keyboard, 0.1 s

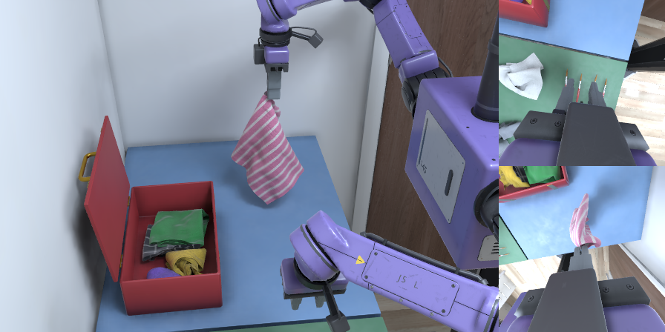R 45 567 1110, -2 100 1, -8 -1 100, 2. L 84 702 618, -4 93 37, 99 0 10, 30. Base. Camera 890, -1 57 82, 100 2 0

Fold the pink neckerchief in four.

R> s1
